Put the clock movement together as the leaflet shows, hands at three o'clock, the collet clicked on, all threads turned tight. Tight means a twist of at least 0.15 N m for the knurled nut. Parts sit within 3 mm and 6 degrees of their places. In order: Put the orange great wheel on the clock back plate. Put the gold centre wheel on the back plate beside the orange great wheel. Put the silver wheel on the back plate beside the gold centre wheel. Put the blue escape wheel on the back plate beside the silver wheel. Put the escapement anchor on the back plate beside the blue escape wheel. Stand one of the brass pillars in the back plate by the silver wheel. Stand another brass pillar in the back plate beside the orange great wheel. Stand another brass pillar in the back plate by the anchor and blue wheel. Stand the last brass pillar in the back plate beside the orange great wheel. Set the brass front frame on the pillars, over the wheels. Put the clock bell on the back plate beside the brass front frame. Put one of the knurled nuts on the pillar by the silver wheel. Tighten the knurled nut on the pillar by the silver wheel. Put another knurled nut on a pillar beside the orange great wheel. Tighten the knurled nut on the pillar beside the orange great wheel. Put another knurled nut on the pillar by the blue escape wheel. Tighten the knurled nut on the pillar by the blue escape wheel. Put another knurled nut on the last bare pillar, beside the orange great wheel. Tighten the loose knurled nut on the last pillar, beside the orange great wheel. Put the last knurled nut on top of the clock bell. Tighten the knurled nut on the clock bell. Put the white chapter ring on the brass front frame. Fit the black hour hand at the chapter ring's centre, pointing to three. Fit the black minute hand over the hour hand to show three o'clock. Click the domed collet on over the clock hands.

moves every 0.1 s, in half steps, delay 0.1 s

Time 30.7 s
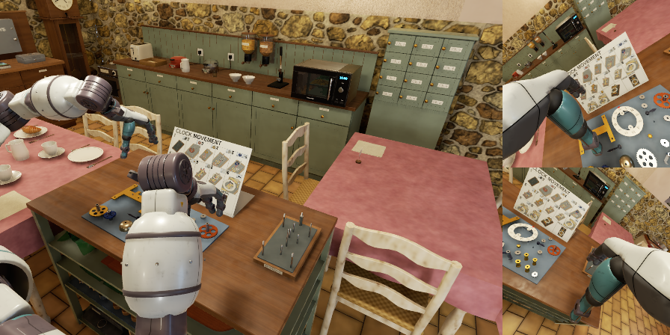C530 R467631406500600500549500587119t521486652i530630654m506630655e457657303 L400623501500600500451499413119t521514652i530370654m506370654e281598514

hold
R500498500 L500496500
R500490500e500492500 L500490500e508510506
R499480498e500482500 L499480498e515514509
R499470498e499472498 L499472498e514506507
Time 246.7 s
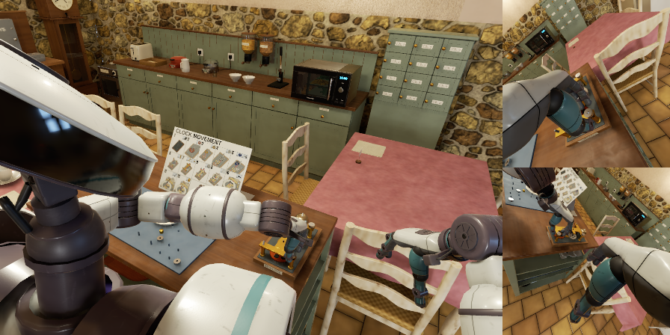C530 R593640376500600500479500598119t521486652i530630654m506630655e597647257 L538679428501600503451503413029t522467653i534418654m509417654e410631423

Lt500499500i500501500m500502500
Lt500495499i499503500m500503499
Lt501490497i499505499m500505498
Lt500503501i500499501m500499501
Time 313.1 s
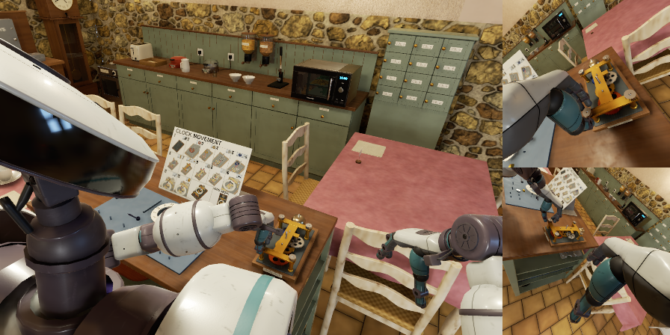C530 R593640376500600500479500598119t521486652i530630654m506630655e597647257 L513679437501600503467503406027t521466653i533419655m509419654e394659405

Lt500495500i500505500m500504500
Lt500495500i500505500m500504500
Lt500495500i500505500m500504500
Lt500495500i500505500m500504500
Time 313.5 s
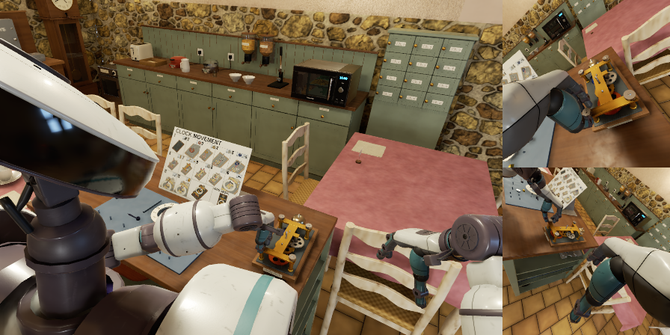C530 R593640376500600500479500598119t521486652i530630654m506630655e597647257 L514679437501600503467503406017t521461653i534423655m509423654e394659405

Lt500501500i500501500m500504501
Lt500495498i500503499m500501499
Lt501486495i499506497m499505497
Lt502478493i498510497m499508496
Lt503478493i498510497m499509496
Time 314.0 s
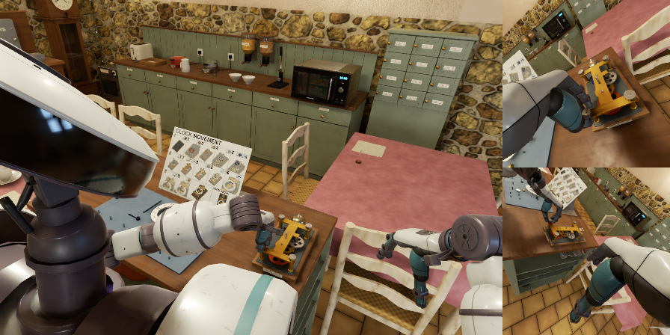C530 R593640376500600500479500598119t521486652i530630654m506630655e597647257 L514679437501600503467503406013t521459653i534426654m509425654e394659405

L501498502500504500500i498510497
L501500502500510500500
L501500502500528500500
L499500502500552500500t502479493
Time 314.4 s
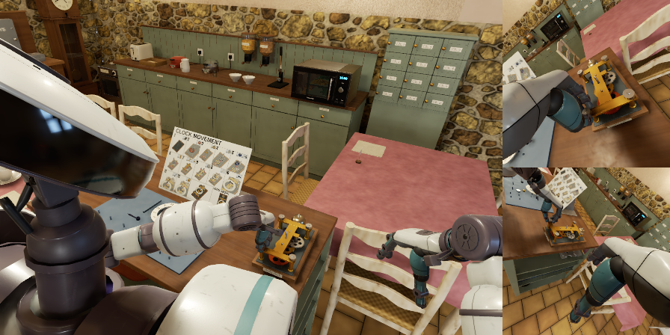C530 R593640376500600500479500598119t521486652i530630654m506630655e597647257 L514679437501600503464503407012t522458653i534426654m508426654e393659405

L499500502500570500500e434462523
L499500502499578498500
L499498502499582498500
L499498504498582499500
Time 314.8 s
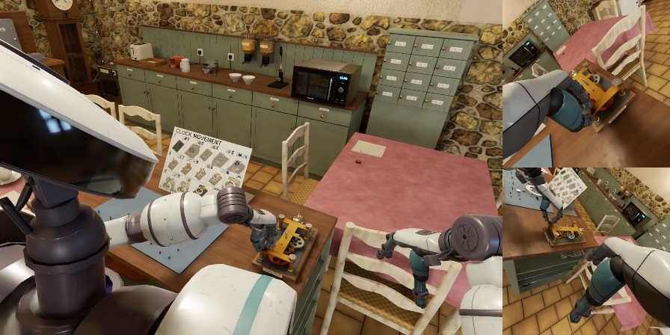C530 R593640376500600500479500598119t521486652i530630654m506630655e597647257 L513679437501600503421503438011t522458653i534426654m508426653e379650411

L499500504498582499500
L499500504497582497500
L501498504497584497500
L501498504498584499500
